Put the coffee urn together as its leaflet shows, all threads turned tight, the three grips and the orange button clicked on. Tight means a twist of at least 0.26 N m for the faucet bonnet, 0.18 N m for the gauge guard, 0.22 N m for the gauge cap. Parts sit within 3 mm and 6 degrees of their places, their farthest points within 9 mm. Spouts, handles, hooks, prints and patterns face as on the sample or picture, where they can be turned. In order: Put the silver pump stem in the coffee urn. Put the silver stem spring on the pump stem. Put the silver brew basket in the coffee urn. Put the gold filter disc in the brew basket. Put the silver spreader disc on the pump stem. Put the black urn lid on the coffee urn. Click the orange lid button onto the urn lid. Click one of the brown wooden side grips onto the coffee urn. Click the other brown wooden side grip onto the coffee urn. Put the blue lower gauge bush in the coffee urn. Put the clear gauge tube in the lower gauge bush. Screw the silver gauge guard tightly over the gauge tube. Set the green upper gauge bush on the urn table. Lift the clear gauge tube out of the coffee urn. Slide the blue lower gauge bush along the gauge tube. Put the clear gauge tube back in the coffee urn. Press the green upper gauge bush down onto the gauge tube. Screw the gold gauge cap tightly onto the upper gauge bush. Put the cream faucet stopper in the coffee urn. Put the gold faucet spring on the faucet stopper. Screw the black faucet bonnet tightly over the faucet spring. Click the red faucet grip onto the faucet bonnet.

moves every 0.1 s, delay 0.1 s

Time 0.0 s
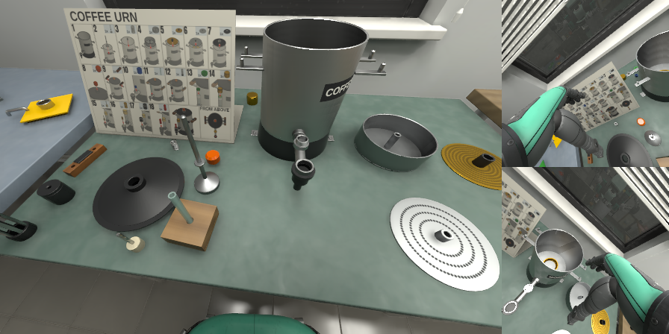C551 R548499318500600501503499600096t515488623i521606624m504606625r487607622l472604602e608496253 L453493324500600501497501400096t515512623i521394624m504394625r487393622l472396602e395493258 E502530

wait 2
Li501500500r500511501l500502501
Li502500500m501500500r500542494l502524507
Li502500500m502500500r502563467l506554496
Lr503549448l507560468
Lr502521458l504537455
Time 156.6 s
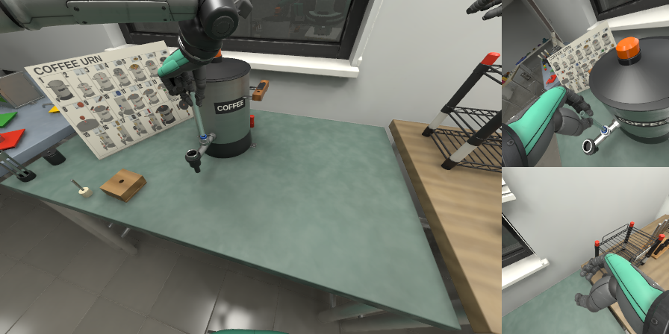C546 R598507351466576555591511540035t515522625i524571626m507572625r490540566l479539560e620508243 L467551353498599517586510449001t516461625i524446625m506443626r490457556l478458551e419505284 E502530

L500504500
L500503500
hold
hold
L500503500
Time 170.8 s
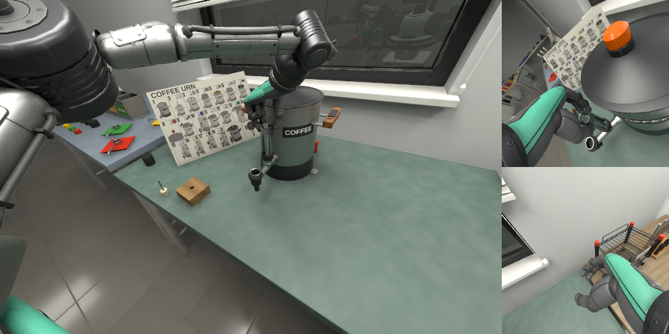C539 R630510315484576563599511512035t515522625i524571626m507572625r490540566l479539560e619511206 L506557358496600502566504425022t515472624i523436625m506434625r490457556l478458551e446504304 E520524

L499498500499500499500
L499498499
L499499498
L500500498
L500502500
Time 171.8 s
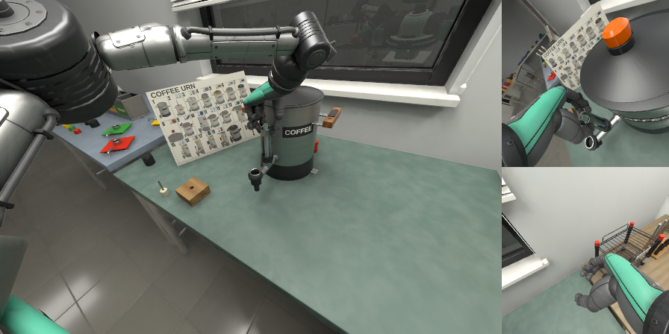C539 R630510315484576563599511512035t515522625i524571626m507572625r490540566l479539560e619511206 L506558358497600501567503425022t515473624i523436625m506434625r490457556l478458551e446504304 E520524

hold
hold
L499502500500508500500t500479494i499508498m500511496e492496498
L499503500500516500500t502467487i498515495m500517493r500500501l500500501
L499503500500521500500t504460481i498518493m500520490
L499502500500520500500t502469487i498514495m500515493r499500500l501500500
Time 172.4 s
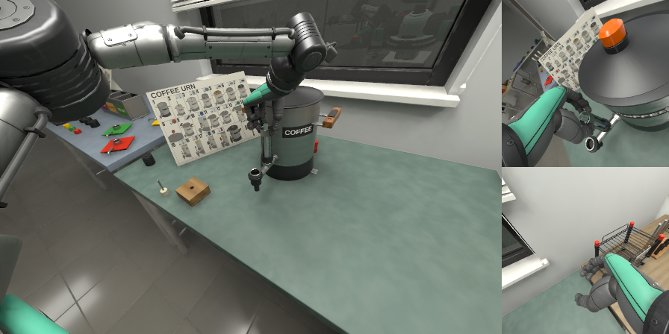C539 R630510315484576563599511512035t515522625i524571626m507572625r490540566l479539560e619511206 L506558358497600502559503419021t515472624i524437625m506434625r490457556l478458551e443503303 E520524

L498500500499513500500t500489497i499504499m499505498r500500499l500500499
L497497500500504500500t500501500i499499500m499500500
L497497500502494497500t500502500i499498500m499499500
L497498500504487494500i499498500m500498500
L499498507505483493500i500499500
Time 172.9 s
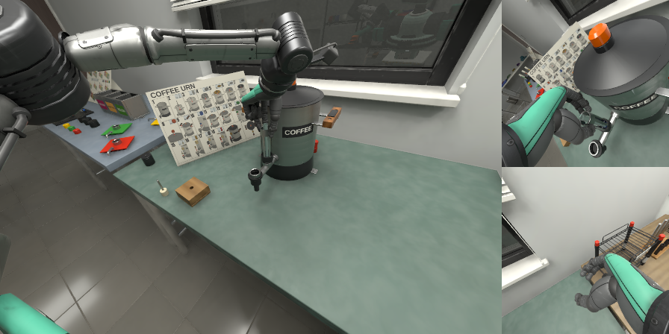C539 R630510315484576563599511512035t515522625i524571626m507572625r490540566l479539560e619511206 L505557357499600503546503411026t515475624i524436625m506433625r490457556l478458551e437503302 E520524

L499499512505483493500m500499500e509500501
L487500500505487495500e490497497
L474501482503491497500t501493499m500501500e472496494
L483500472502495498500t500497500i500498500r500500502l501500501e478497495
L504499477t500497500e500496498
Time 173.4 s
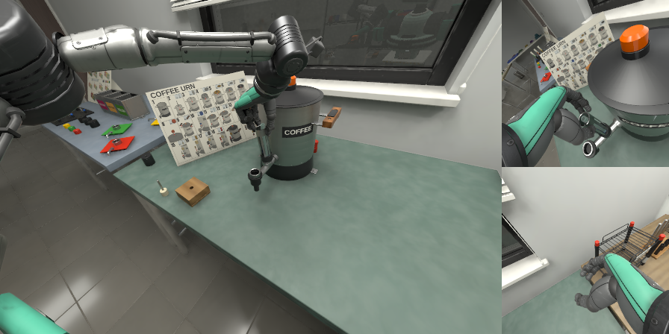C539 R630510315484576563599511512035t515522625i524571626m507572625r490540566l479539560e619511206 L501557357507599511566504425028t515476624i524434625m505432625r490457556l478458551e434503302 E520524

L528500500t500499500i500498500m500499500l500500503e527500504
L537500523t500501500r500503504l500501503e541503506
L520502531r500503504l500501503
L494501523
L470499499r500500502l500500502
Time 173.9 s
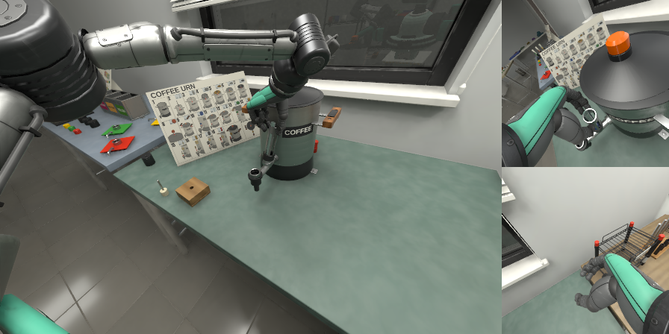C539 R630510315484576563599511511035t515522625i524571626m507572625r490540566l479539560e619511206 L509557359507599512567504426028t515475624i524432625m506432625r490460561l478459554e443503303 E520524

L463499476
L479499468m501500501r500500502l500500502
L502499477t493491499e499494497
L527500501t498497500r500500502e527496502
L536501523t500499500r500500502l501501502e540503506
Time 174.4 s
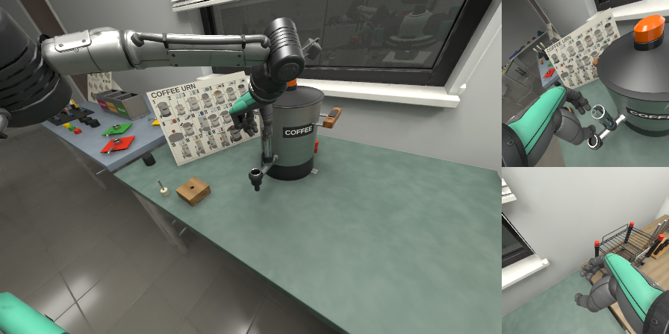C539 R630509315485576563599511512035t515522625i524571626m507572625r490540566l479539560e619511206 L501557352508599513567504426029t515475624i524432625m506431626r490460564l478460557e433503302 E520524

L522501531e529507506
L499501522e503504502
L473500499m500503499e472499497
L464499476e459495493
L478499468500500500500
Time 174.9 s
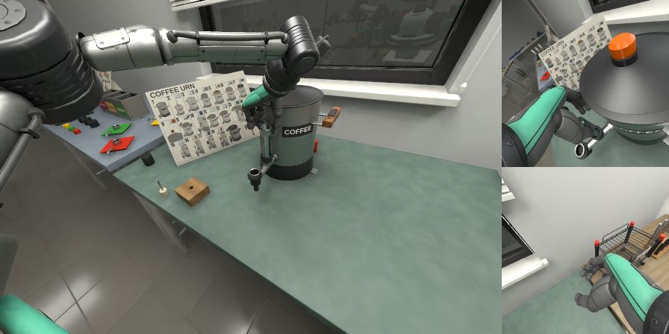C539 R630510315484576563599511512035t515522625i524571626m507572625r490540566l479539560e618510206 L505557360508599512567504426030t518476625i524432625m506431626r490460566l479461559e439503303 E520524

L501500477t494492499
L527500501t499498500
L536501523
L522500531
L499500522
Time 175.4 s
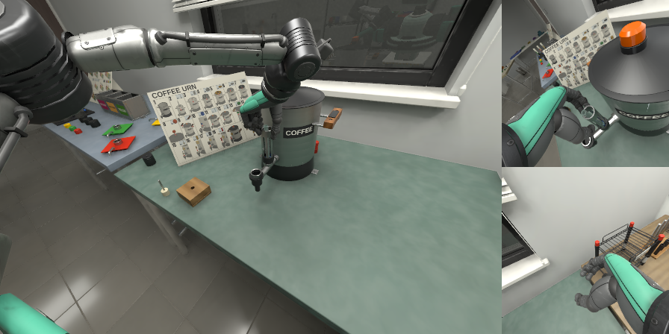C539 R630510315485576563599511511035t515522625i524571626m507572625r490540566l479539560e619511206 L507558356507599512568504426032t515475624i524428626m506428626r490460566l479461559e441503303 E520524

L473500499e474498497
L464499476e460493492
L478499468e474493493
L501500477t494492499e497497498
L527500501e527500504
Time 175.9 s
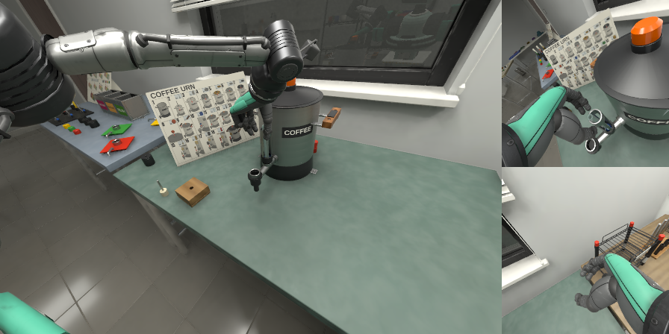C539 R630510315484576563599511512035t515522625i524571626m507572625r490540566l479539560e619511206 L500558354508599512567504426030t516477625i524432625m506432625r490460566l479461559e432503302 E520524

L536501523t500499500e541503506
L522500531
L499500522
L473499499
L464500476
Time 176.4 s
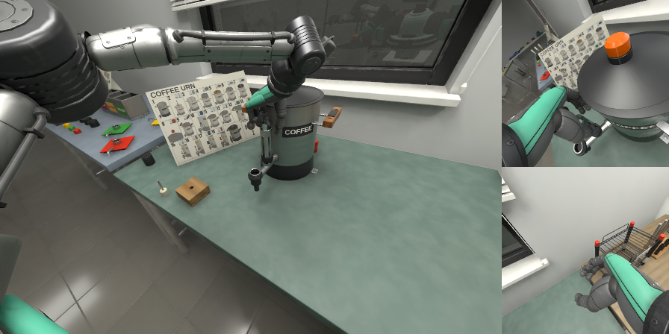C539 R630510315484576563599511511035t515522625i524571626m507572625r490540566l479539560e619510206 L508558361507599511567503426028t515474625i524432625m506431626r490460566l479461559e442504303 E520524

L478500469
L501500477t493492498e497495497
L527500501t499498499e527496502
L536500523
L522500531
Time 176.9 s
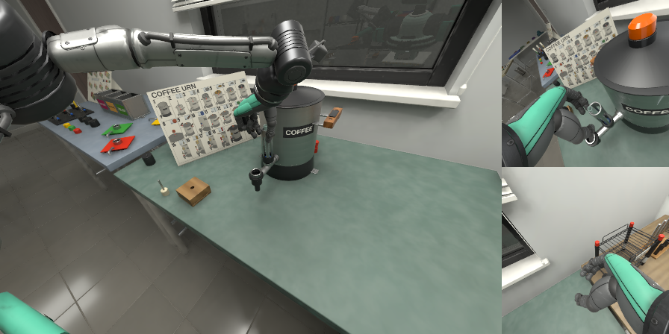C539 R630509315485576563599510512035t515522625i524571626m507572625r490540566l479539560e620511206 L504558353508599512567504426029t514474624i523429626m506432625r490460566l479461559e437502302 E520524

L499500522
L474500499
L464499476
L478500469e472494493
L501499477t494492499e497493496
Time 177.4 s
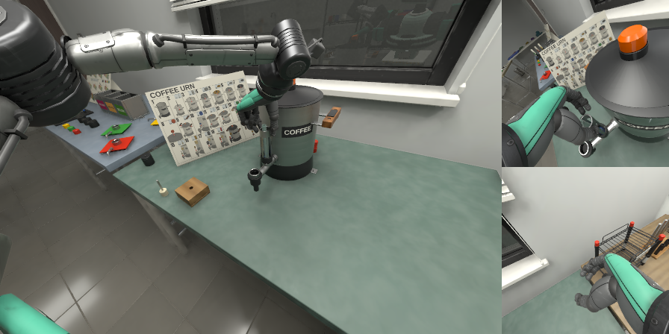C539 R630510315484576563599511512035t515522625i524571626m507572625r490540566l479539560e619511206 L502558357508599512567503426035t520482625i524432625m506432625r490460566l479461559e435504302 E520524

L527500501t499497500
L536500523t500499500
L522501531
L499501522500500500500t500501500
L476500498500493500500e484498498
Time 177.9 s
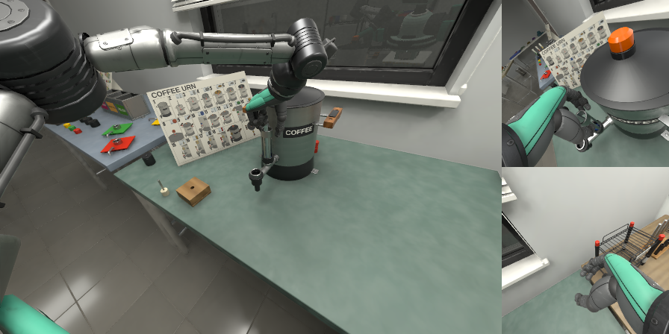C539 R630510315484576563599511511035t515522625i524571626m507572625r490540566l479539560e619511206 L509558359507599511567503426029t515474624i524431625m506429626r490460566l479461559e443504303 E520524

L469499478501485499500t500498500i500502500m500503500e480493495
L487499481501482500500t498499500i500504500m500505500
L508499498500483500500t496496499m500505500
L516500506499489500500i500504500m500506499
Li500504501m500505500
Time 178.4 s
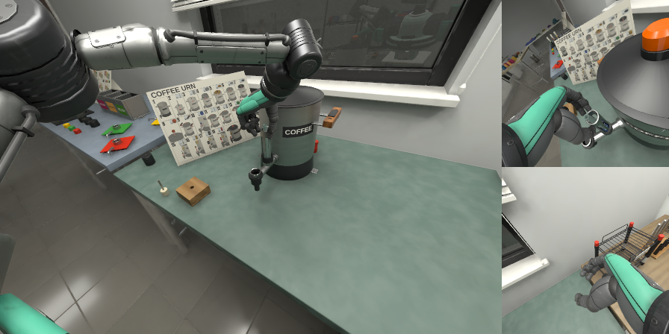C539 R630509315485576563599511512035t515522625i524571626m507572625r490540566l479539560e619511206 L503558356505599514581504442027t514478625i524435625m506436625r490460566l479461559e443503303 E520524

Lt501492498i499503499m500504498
Lt502475493i498510496m499512495r500499498l500500498
Lt504462485i497517493m499518491r500500497
Lt504462484i497518493m499519490r500500497l501500497
Lt503471490i498514495m499516493r500500497
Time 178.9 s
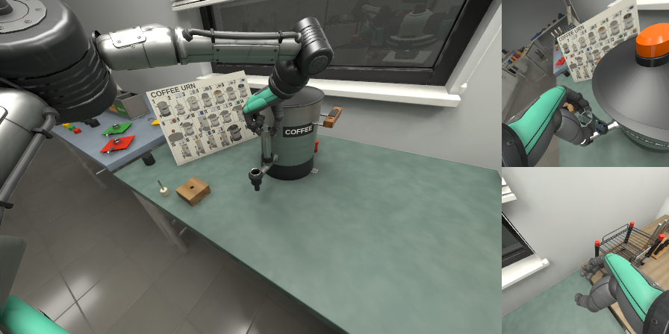C539 R630509315484576563599511512035t515522625i524571626m507572625r490540566l479539560e619510206 L505558357505599513584503446022t515474624i523437625m506437625r490460564l479460558e446504303 E520524

L501499500t501485496i499507498m499509497r500500499l500500499
L502498499t500501500i501500500m501500500r500500502l499500501
L503498499i500499500m501499500r500500502
Lt500502500i500499500m500499500
L501499504501500500500
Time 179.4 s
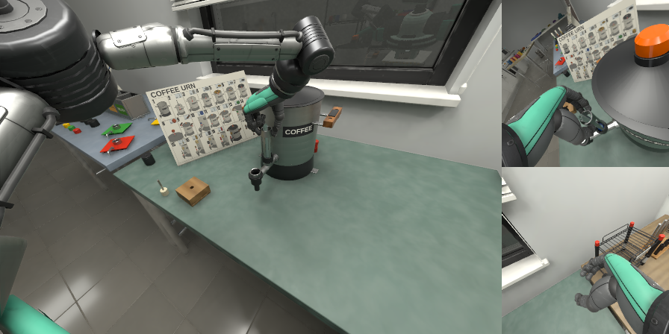C539 R630509315484576563599511512035t515522625i524571626m507572625r490540566l479539560e619510206 L505558357505599513584503446026t515475624i524434626m506434626r490460563l478460557e447504303 E520524

L500499513m500501499
L493500506t500499500
L482500484
L483500469
L498499471t497494499e495493497
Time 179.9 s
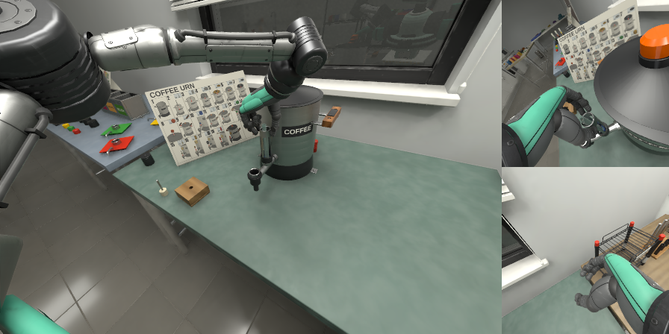C539 R630510315484576563599511512035t515522625i524571626m507572625r490540566l479539560e618510206 L501558355505599514584504445030t517479625i524434625m506434625r490460563l478460557e443504303 E520524

L518499493i500498500m500498500l501500501
L530500522t500499500m500497500r500500502
L522502536i500499500l500500502
L504502531i501508499l500500501
L484500507i500503499m501506498
